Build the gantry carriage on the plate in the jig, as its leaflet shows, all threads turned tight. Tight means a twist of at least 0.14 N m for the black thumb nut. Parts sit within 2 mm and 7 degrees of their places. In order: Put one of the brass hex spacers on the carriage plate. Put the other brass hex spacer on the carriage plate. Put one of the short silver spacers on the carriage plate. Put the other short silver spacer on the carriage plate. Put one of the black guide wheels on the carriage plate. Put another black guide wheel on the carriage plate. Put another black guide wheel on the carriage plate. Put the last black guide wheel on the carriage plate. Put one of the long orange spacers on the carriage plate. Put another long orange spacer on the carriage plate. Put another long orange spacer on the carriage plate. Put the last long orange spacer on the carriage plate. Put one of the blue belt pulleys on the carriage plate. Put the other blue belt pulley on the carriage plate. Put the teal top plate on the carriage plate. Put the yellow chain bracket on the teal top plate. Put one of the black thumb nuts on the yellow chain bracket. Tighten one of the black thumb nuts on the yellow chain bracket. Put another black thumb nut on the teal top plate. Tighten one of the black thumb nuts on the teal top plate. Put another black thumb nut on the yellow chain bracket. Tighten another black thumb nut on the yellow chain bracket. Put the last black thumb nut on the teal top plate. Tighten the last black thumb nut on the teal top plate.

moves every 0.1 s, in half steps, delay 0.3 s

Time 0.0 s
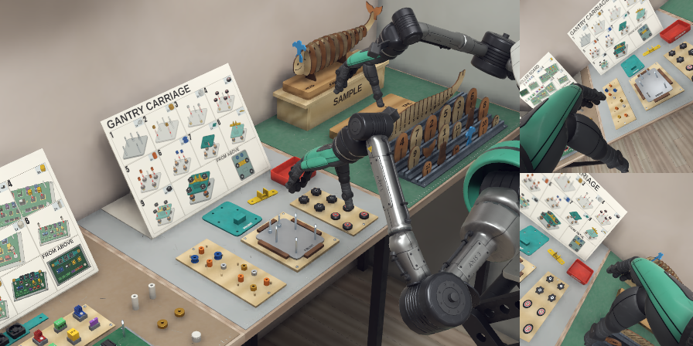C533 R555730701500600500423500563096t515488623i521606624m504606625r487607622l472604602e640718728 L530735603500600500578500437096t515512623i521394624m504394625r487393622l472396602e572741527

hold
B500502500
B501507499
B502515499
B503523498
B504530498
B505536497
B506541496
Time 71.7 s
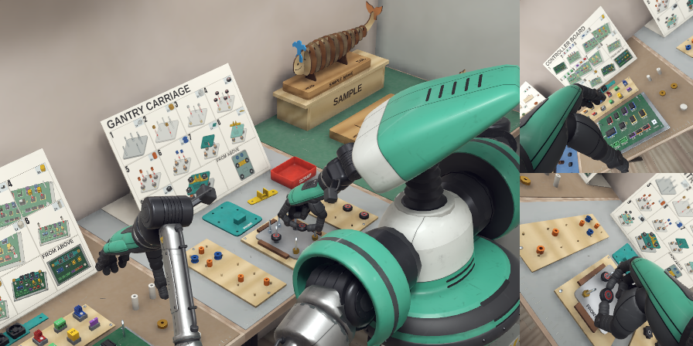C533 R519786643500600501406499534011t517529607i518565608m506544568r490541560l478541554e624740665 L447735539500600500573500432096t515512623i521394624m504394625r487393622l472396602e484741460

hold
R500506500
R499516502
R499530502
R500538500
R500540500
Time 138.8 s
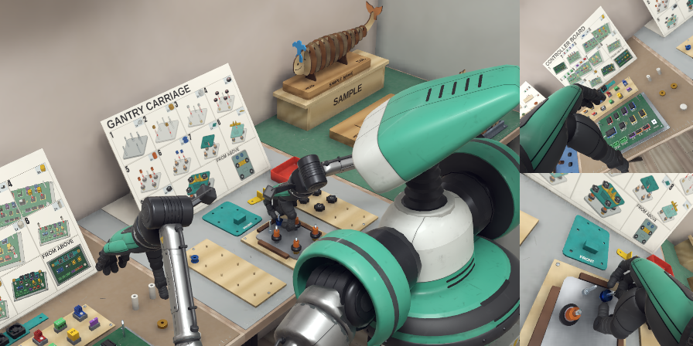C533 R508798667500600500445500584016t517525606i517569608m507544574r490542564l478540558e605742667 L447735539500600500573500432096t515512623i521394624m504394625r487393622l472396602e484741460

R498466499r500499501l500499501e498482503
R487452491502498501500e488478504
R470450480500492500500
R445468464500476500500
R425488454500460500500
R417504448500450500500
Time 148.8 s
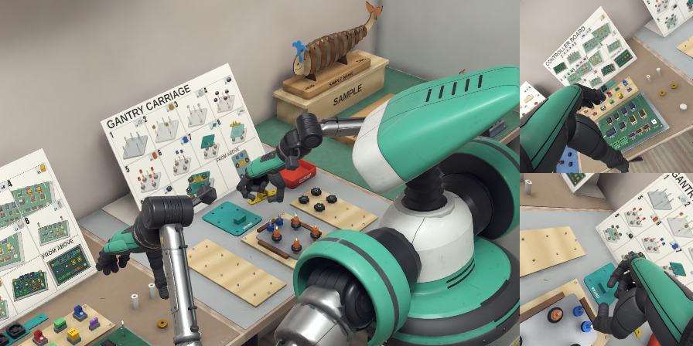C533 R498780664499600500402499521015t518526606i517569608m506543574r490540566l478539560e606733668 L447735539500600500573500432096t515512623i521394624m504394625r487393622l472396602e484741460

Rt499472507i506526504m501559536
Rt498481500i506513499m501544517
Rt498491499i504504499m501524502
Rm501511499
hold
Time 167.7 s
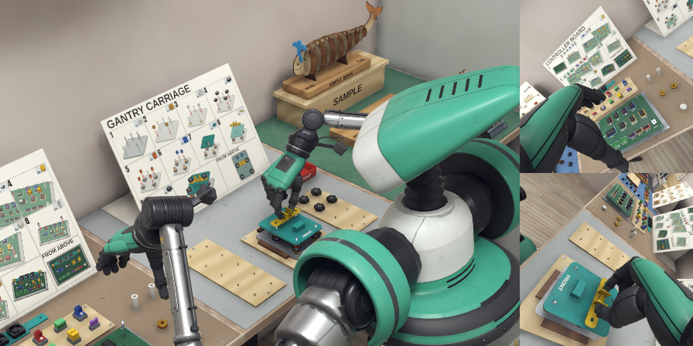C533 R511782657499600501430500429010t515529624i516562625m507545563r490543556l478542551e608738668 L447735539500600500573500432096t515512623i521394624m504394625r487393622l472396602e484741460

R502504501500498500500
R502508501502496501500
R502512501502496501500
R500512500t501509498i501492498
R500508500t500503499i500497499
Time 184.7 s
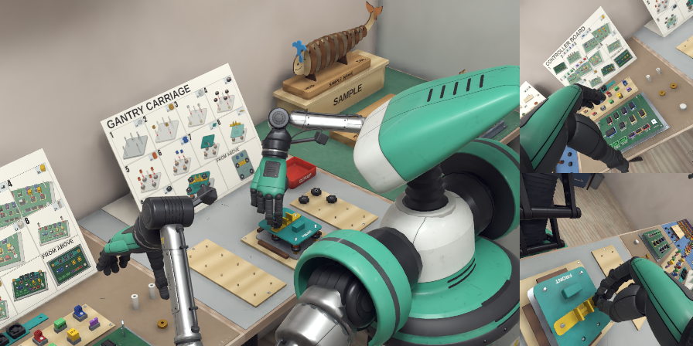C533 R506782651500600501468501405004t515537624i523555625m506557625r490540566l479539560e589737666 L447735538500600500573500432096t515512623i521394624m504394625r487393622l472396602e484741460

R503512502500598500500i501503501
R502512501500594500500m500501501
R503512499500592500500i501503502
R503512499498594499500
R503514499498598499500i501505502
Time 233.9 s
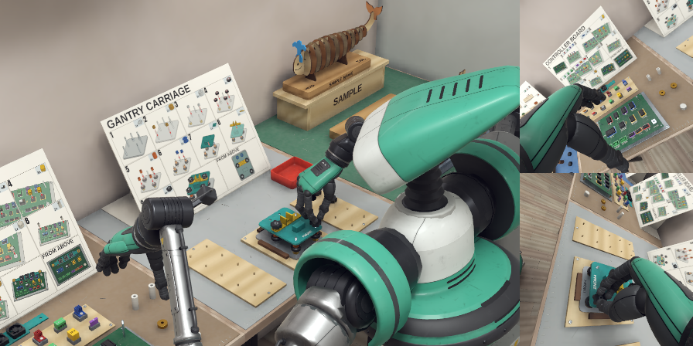C533 R529782653499600501406500467004t515537624i523555625m506557625r490540566l479539560e632721664 L447735538500600500573500432096t515512623i521394624m504394625r487393622l472396602e484741460

R502514501499590497500m501501501
R502514501499594497500
R502514501499602497500
R500514500501610498500i501505502e389484528
R500514500501616498500e369484522
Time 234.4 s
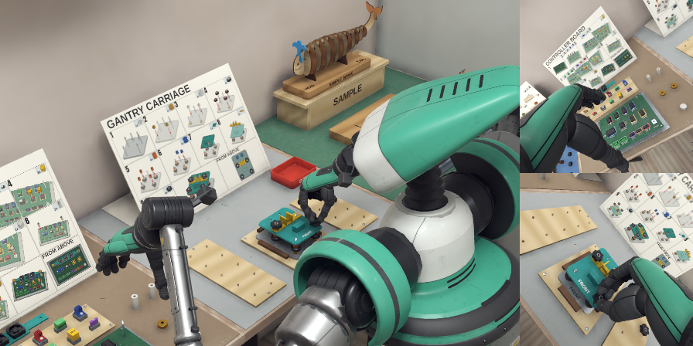C533 R529782652499600500410499544004t515537624i523556625m506556625r490540566l479539560e634721663 L447735538500600500573500432096t515512623i521394624m504394625r487393622l472396602e484741460

R500514500498618499500i501506502e366494511
R500514500498618499500e376502500
R501514498498618496500m500503502e383484489
R500514500497618498500i501507502e400476481
R500510500499604497500i501507502e427498484
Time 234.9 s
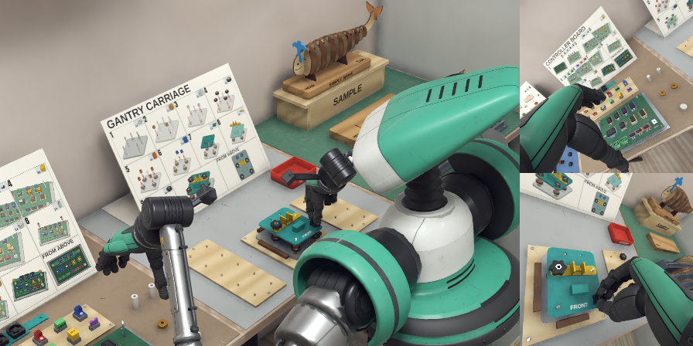C533 R528783652498600500492500600003t515537624i523555625m507556625r490540566l479539560e607717668 L447735538500600500573500432096t515512623i521394624m504394625r487393622l472396602e484741460

R500502500499560497500m500503502
R502496501498506499500
R504496501499446502500m499502501
R504498501499402502500i501500500m499500500e564478511
R506498499500386500500i500496499m500499499
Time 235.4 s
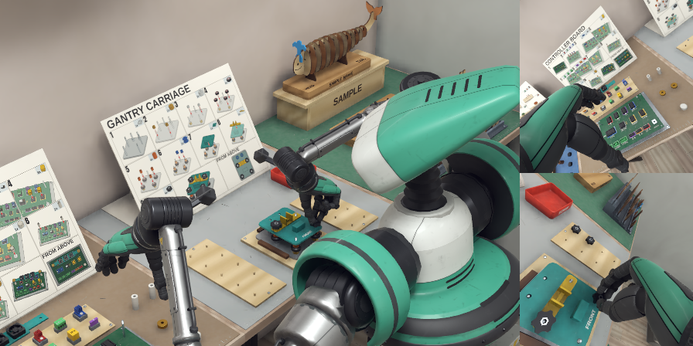C533 R528782652500600500566500575006t515537624i524559626m507557626r490540566l479539560e586715665 L447735538500600500573500432096t515512623i521394624m504394625r487393622l472396602e484741460

R503498499500384500500i499495499m501499499
R503502499500384500500i499496499e619506504
R502500501499384502500
R502498501499386502500m500499500
R503498502499392502500
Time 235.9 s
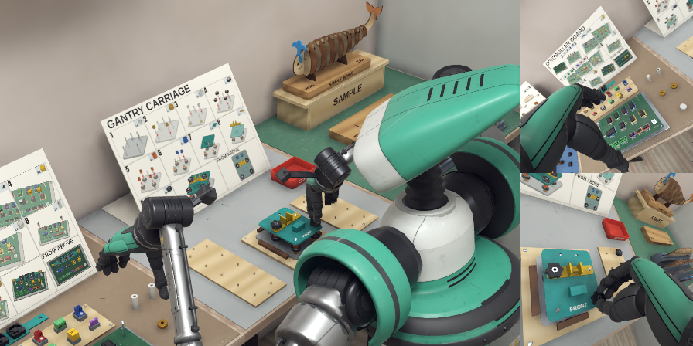C533 R529782652500600499479501598006t515537624i524558626m506557626r490540566l479539560e603712668 L447735538500600500573500432096t515512623i521394624m504394625r487393622l472396602e484740460

R503498502501402503500e582520477
R501498503501410503500
R498500503499414502500
R499500504497418501500
R499498504497420501500
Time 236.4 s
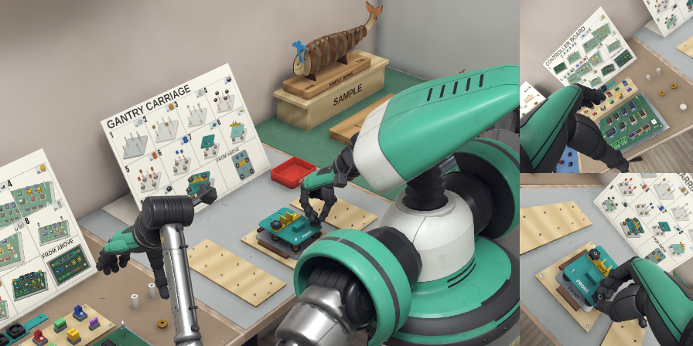C533 R529782652500600501407500535005t515537625i524557626m507556625r490540566l479539560e632718664 L447735538500600500573500432096t515512623i521394624m504394625r487393622l472396602e484741460

R498498503497418501500
R498498503499414502500e462516514
R499500502499410502500
R500502500500400500500
R497500501500390500500
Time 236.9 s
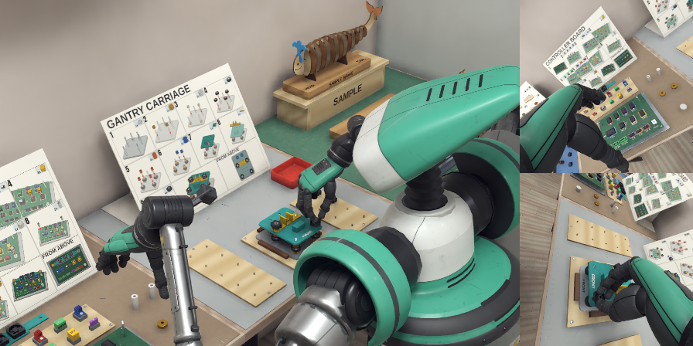C533 R529782653500600501408500460005t515537625i524557626m507556625r490540566l479539560e633719663 L447735539500600500573500432096t515512623i521394624m504394625r487393622l472396602e484741460

R494500501500384500500
R496500499500382500500e391498510
R498500499501384498500
R499498502501390498500e402484493
R499498502501426498500
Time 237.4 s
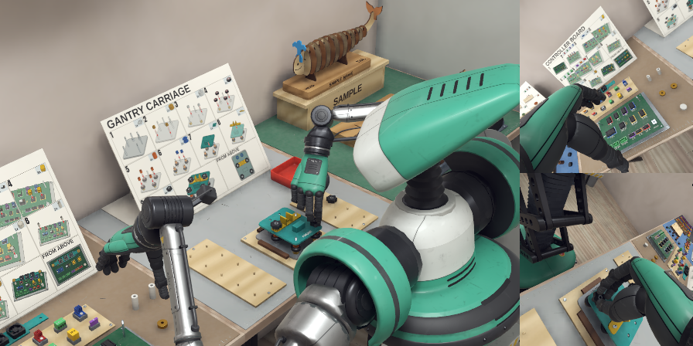C533 R528782653499600500483500401005t515537625i524556626m507556625r490540566l479539560e613722668 L447735539500600500573500432096t515512623i521394624m504394625r487393622l472396602e484740460

hold
hold
R502498501
hold
hold
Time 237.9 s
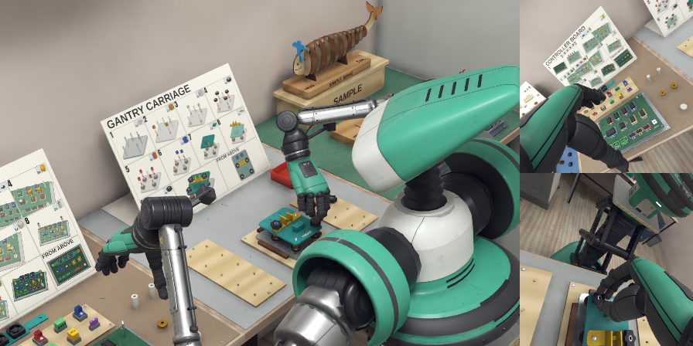C533 R528782653499600500546500411005t515537625i524556626m507556625r490540566l479539560e594720668 L447735538500600500573500432096t515512623i521394624m504394625r487393622l472396602e484741460

R500510500500498500500
R500518500500506500500
R502514501500548500500
R502514501502592501500m500501500e578504508
R502512504502614501500i500502501e598498504
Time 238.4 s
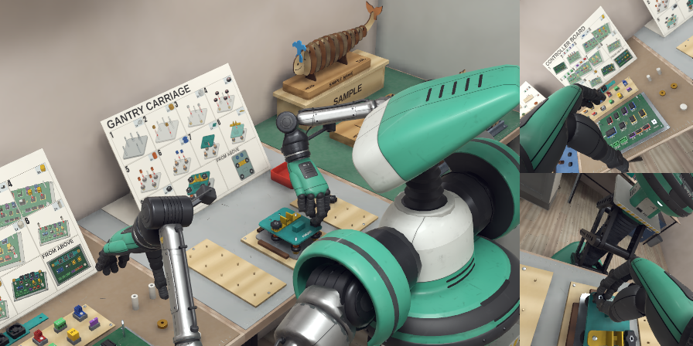C533 R528782653499600500546500411004t515537625i524556625m507556625r490540566l479539560e594720668 L447735538500600500573500432096t515512623i521394624m504394625r487393622l472396602e484741460

R502512504500618500500i500503501m500502501e605502497
R502512504500618500500m500502501e607504489
R502514504500616500500i500504501e605504482
R502512504500608500500e588504479
R503512502500598500500e566504479
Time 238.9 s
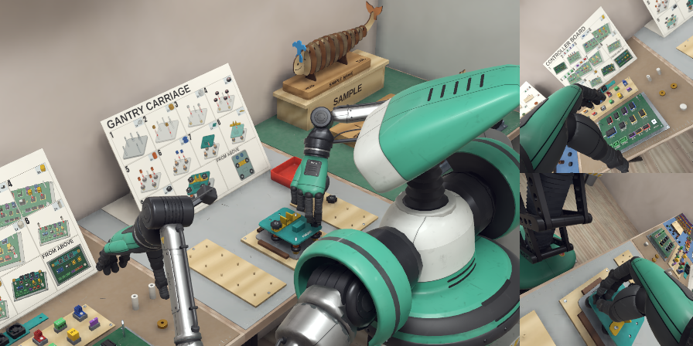C533 R529782653500600501461501408004t515537625i523555625m506556625r490540566l479539560e613720668 L447735538500600500573500432096t515512623i521394624m504394625r487393622l472396602e484740460

R502512501500590500500e552502482
R502514501500584500500i501504501e538504486
R502514501500582500500i501504502m500502501e520504491
R503514499501582498500e501502498
R503512499501586498500
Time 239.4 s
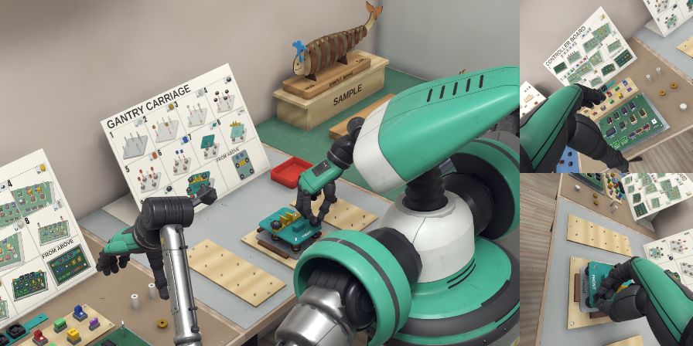C533 R529782653500600500403500476004t515537625i523555625m506556625r490540566l479539560e633721663 L447735538500600500573500432096t515512623i521394624m504394625r487393622l472396602e484741460

R502514501498588499500i501505502m500501501
R502514501498596499500
R502514501499606497500i501506502
R500514500499614497500e378488526
R500514500499616497500i501506501e369490518
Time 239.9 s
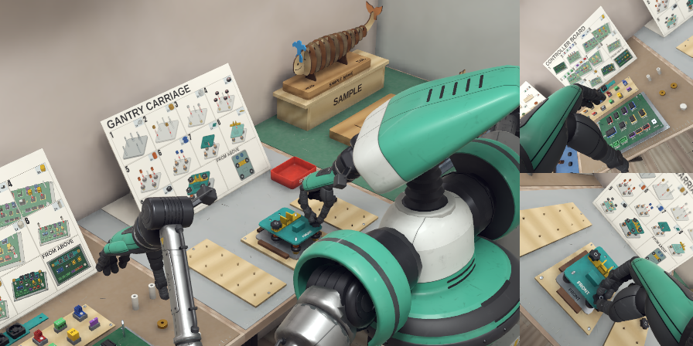C533 R529782652499600500414499551004t515537625i523555625m506557625r490540566l479539560e633721664 L447735538500600500573500432096t515512623i521394624m504394625r487393622l472396602e484741460

R500514500499618497500e371500507
R500514500499618497500e379496495
R500514500499618497500e394476486
R502512501498616499500i501506502m500501502e412488481
R500506500498582499500i501507502e448504488
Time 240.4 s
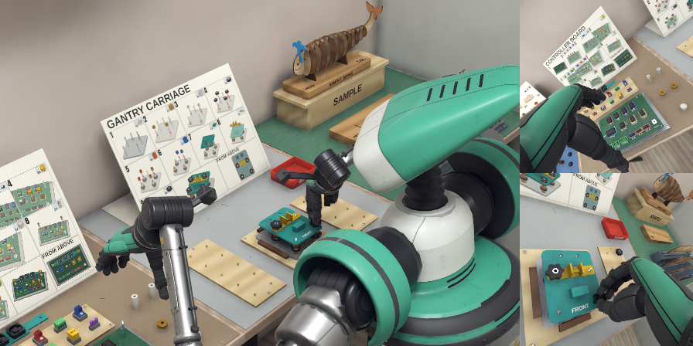C533 R528783652499600500503500600005t515537625i523556625m506557625r490540566l479539560e604718668 L447735538500600500573500432096t515512623i521394624m504394625r487393622l472396602e484741460

R503498499498534499500
R504496501498474499500
R504496501500422500500i500499500
R503496499500392500500i499495499e572478511
R503498499500384500500m500499499
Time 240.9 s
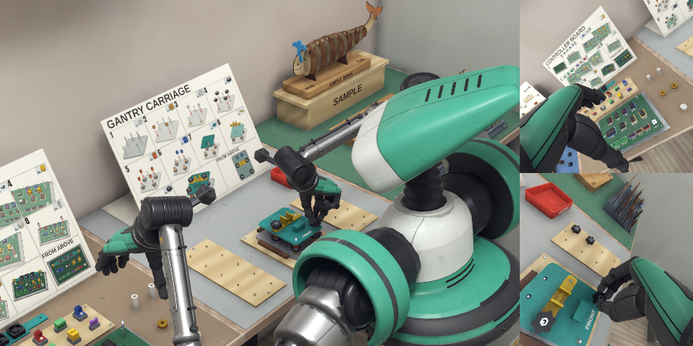C533 R528782652499600500564501577008t515537625i524562627m506557626r490540566l479539560e586716665 L447735539500600500573500432096t515512623i521394624m504394625r487393622l472396602e484741460

R503500499500384500500i500497499e613494507
R503500499499384502500
R503500499499386502500
R504500501499388502500
R503498502499396502500e597524475
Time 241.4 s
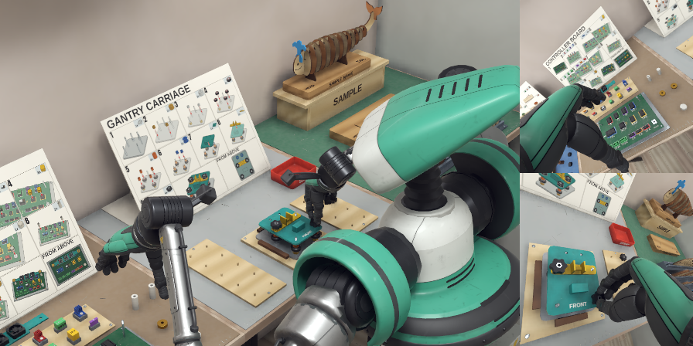C533 R528782652500600500468501595005t515537624i524557625m506556626r490540566l479539560e606712668 L447735538500600500573500432096t515512623i521394624m504394625r487393622l472396602e484741460

R501498503499406502500
R498498503499412502500
R499500504499416502500
R499500504499420502500
R499498504499420502500
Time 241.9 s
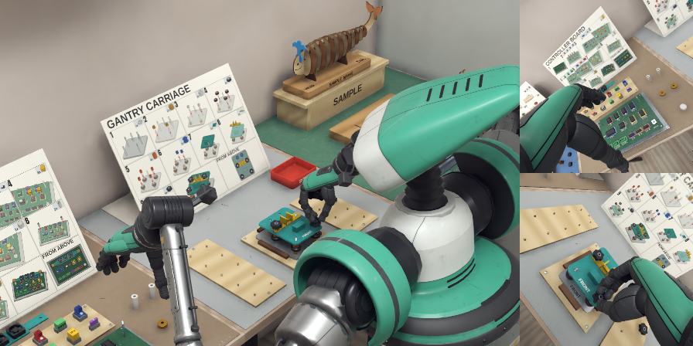C533 R529782652501600501404501527005t515537624i524557625m506556626r490540566l479539560e634718663 L447735538500600500573500432096t515512623i521394624m504394625r487393622l472396602e484741460

R498498503497414501500e465508513
R498500503498410499500
R499502502500402500500e434514521
R497500501499392502500
R498500499499384502500
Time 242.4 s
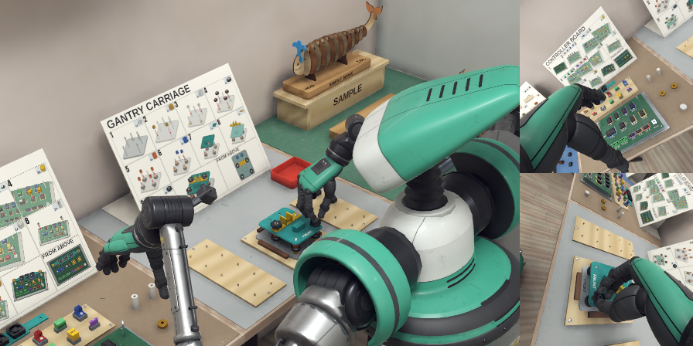C533 R529782653500600501412500452005t515537624i524557625m506556626r490540566l479539560e632720664 L447735538500600500573500432096t515512623i521394624m504394625r487393622l472396602e484741460

R497500501500382500500e391498513
R496500499501384498500
R496498499501384498500e398488496
R498498499501410498500
R502498501503456499500
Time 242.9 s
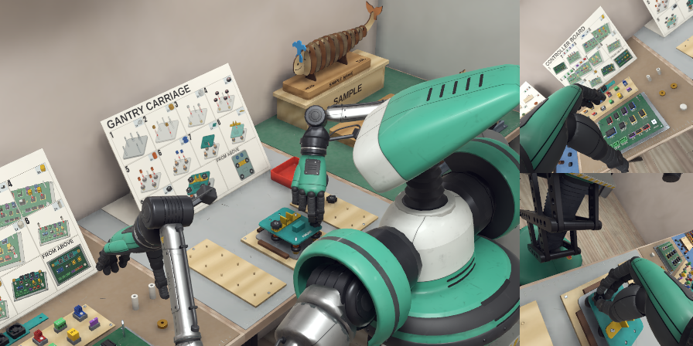C533 R528782654499600500496500400005t515537624i524557625m506556626r490540566l479539560e610722669 L447735539500600500573500432096t515512623i521394624m504394625r487393622l472396602e484741460

R503500502503488499500
hold
hold
hold
R498510499
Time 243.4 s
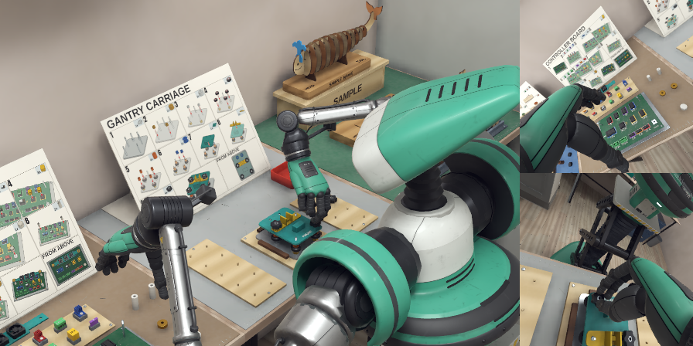C533 R528782653499600500547501412005t515537624i524557625m506556626r490540566l479539560e594721668 L447735538500600500573500432096t515512623i521394624m504394625r487393622l472396602e484741460

R500518500500508500500
R502514501500548500500e533500505
R501514503500592500500m500501500e572498506
R502512504500614500500e598504504
R502512504500618500500i500502501m500502501e609506497
